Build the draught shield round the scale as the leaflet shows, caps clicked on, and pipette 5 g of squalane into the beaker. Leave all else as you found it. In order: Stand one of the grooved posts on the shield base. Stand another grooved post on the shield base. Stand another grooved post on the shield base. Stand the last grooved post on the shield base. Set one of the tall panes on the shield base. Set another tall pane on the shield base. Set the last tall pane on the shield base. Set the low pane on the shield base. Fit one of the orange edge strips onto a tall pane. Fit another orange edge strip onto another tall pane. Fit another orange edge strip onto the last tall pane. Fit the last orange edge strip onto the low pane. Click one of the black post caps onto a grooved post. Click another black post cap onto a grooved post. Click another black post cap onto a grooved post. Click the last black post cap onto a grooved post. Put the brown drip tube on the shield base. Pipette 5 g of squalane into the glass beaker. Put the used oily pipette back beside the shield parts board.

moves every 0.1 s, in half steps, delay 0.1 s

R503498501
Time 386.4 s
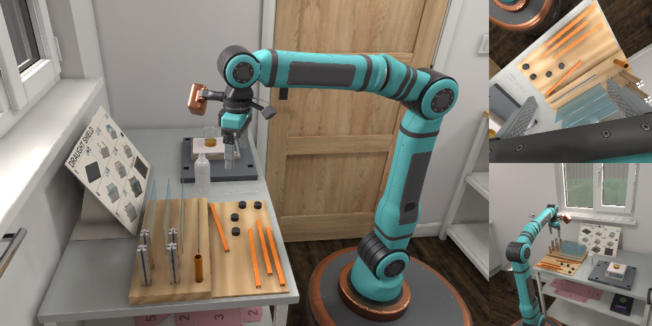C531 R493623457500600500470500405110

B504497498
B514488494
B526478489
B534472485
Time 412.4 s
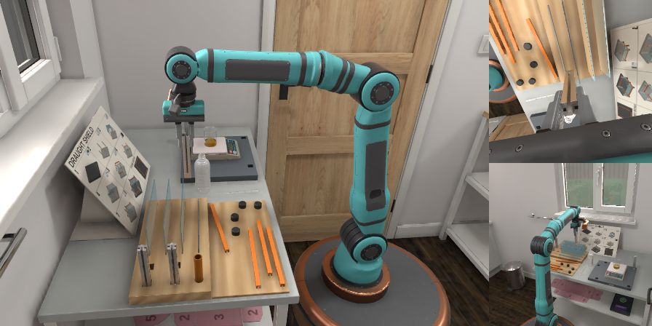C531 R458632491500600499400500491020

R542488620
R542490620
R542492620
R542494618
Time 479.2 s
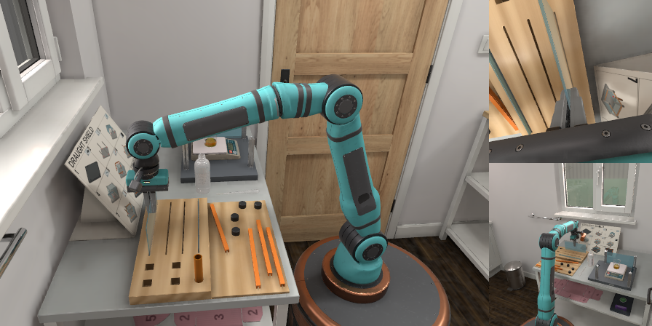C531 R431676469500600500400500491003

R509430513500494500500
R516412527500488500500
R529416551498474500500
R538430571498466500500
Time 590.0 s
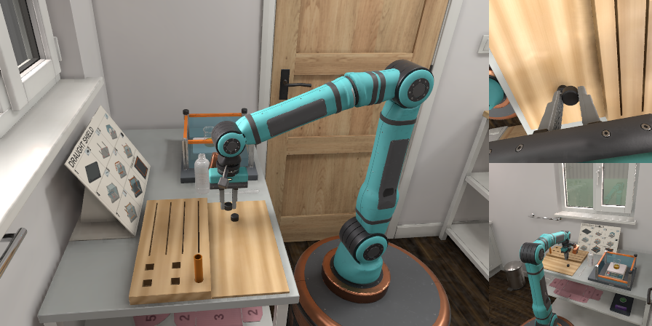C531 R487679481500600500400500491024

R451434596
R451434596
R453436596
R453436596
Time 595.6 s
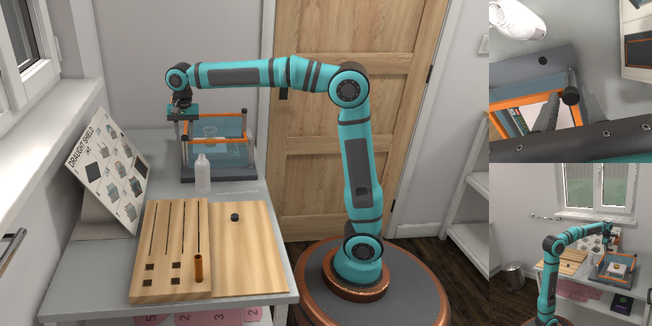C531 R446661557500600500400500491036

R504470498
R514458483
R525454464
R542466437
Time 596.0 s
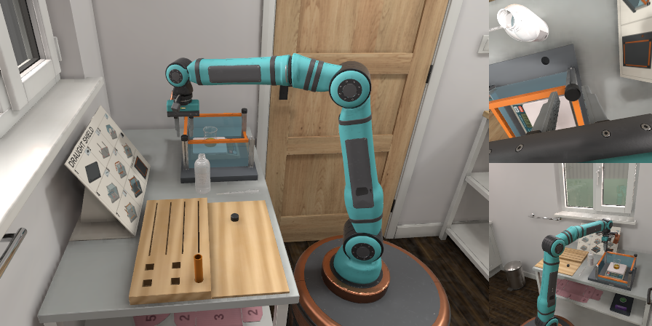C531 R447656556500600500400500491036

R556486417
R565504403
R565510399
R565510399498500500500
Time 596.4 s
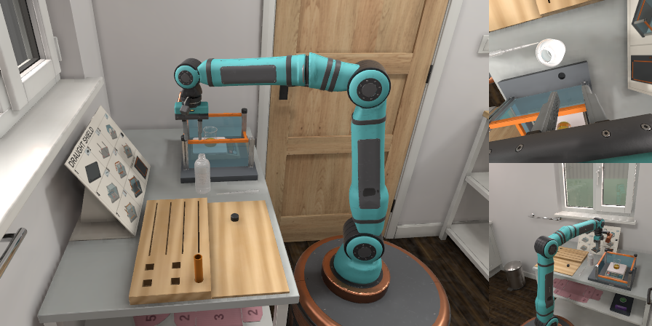C531 R457654541500600501400500491036

R565512399
R567516400
R565522401
R563532405
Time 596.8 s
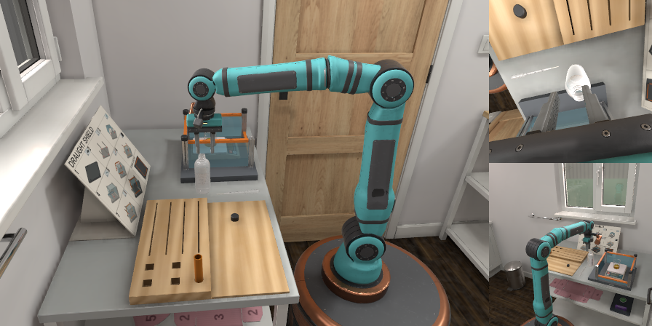C531 R469657522500600500400500491036

R560542409
R560550411
R558554415
R553556420
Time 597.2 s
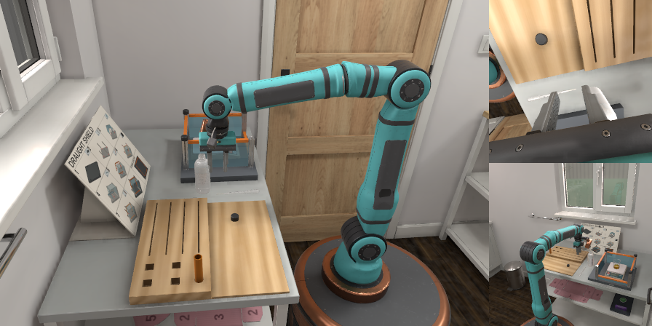C531 R480665505500600500400500491036

R546556430
R542556439
R537552449
R530550456
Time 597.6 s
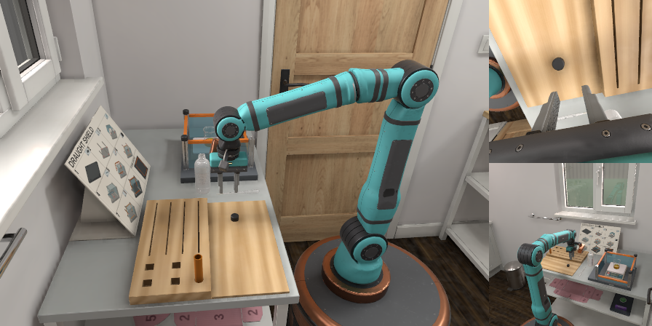C531 R488676492500600500400500491036

R525546462
R521536472
R516522481
R509510491
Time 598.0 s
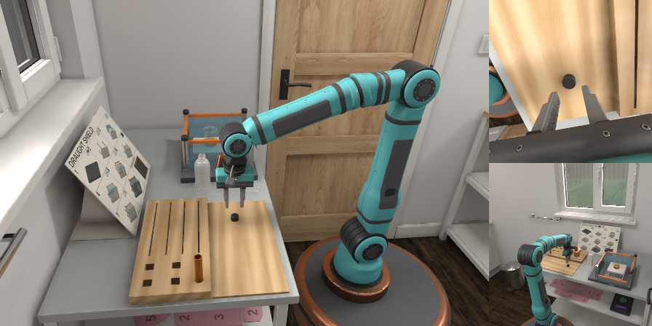C531 R493685485500600500400500491036

hold
hold
hold
R502510500
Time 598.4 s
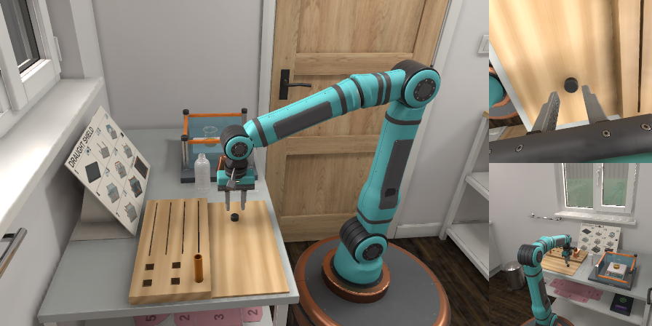C531 R493686485500600500400500491036

R502524500
R500538500
R500542500
R502536500
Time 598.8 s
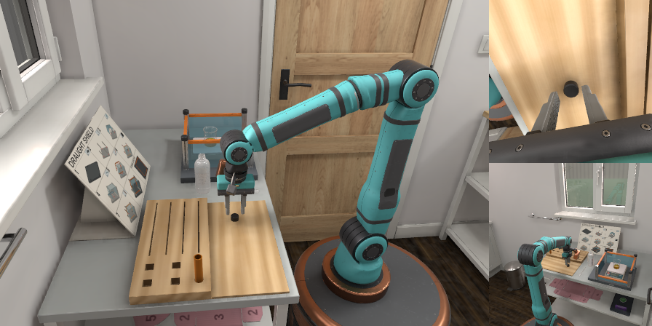C531 R493691485500600500400500491036

R502526500
R502514500
hold
hold
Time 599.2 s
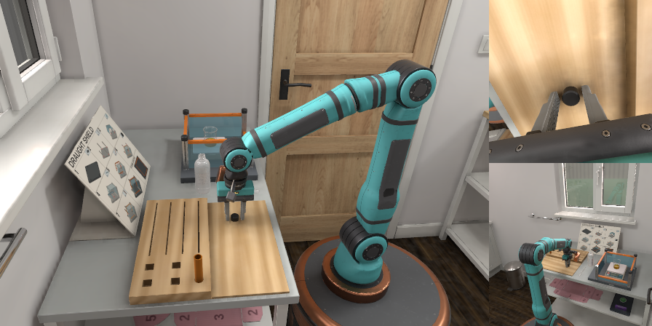C531 R493696485500600500400500491036

R502496502500500500464
hold
hold
hold
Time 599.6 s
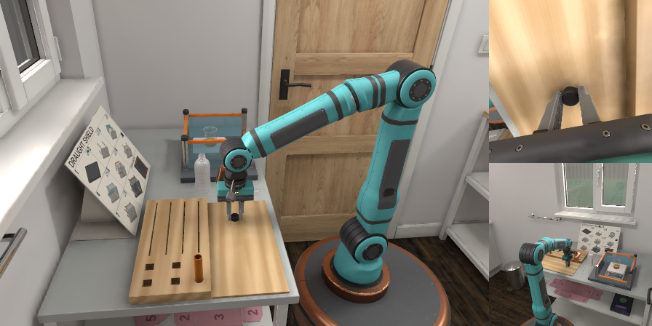C531 R493696485500600500400500491025

hold
hold
R502482500
R503464506
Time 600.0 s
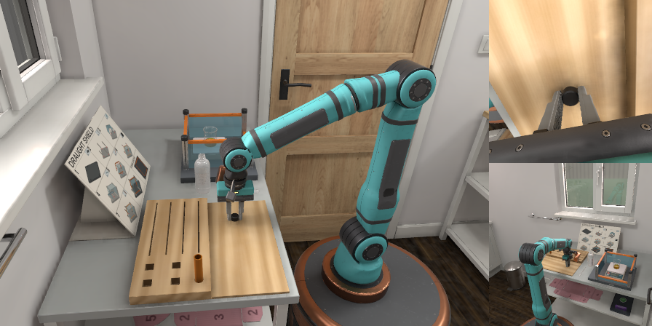C531 R493695485500600500400500491025

R508442529
R515434556
R519434584
R521438600
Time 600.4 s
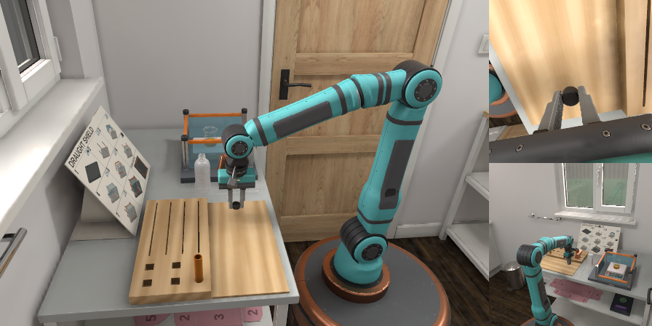C531 R495684493500600499400500491025

R525442611
R525444612502500500500
R525444612
R525446610
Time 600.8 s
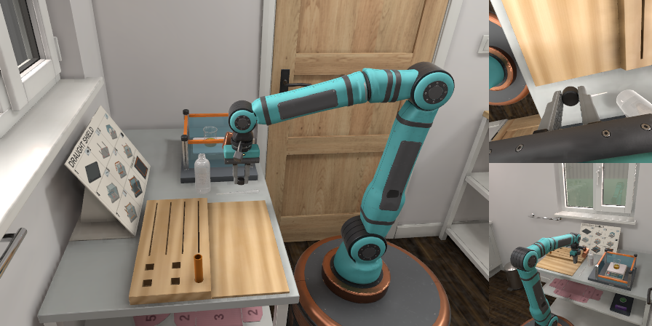C531 R498675511500600499400500491025

R525446612
R525444612
R523444612
R523446610
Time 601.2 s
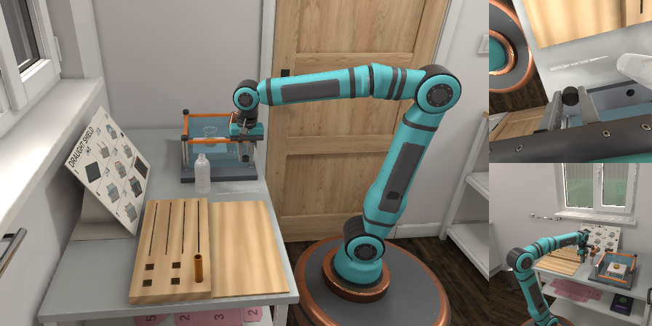C531 R503664534500600499400500491025

R523446612
R525448612
R523458606
R522474596
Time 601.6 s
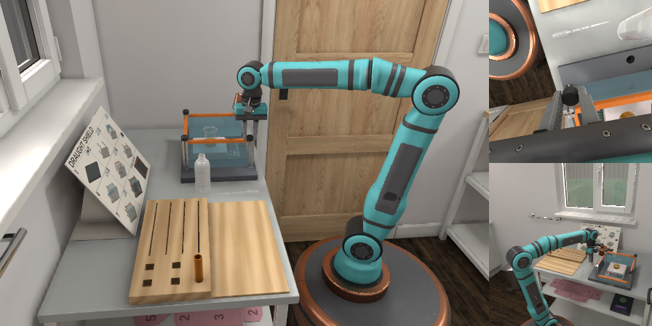C531 R506655552500600499400500491025

R515498565
R507516535
R503518510
hold
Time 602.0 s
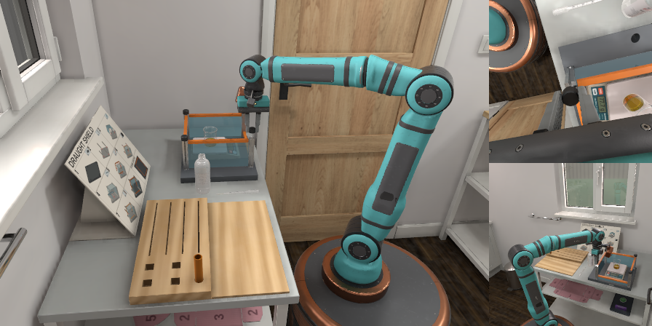C531 R509655563500600500400500491025

hold
hold
hold
R502504500
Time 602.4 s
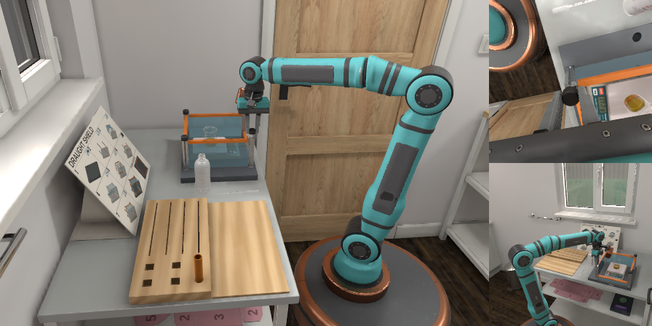C531 R509656563500600500400500491025

R502508500
R502510498
R500510498
R500512498
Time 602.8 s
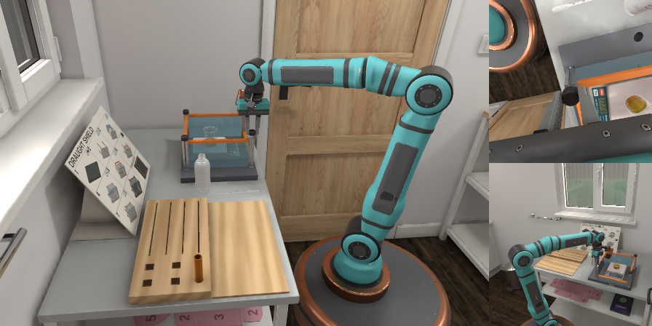C531 R509658563500600500400500491025

R502512500
R502512500
R502510500
R502510498
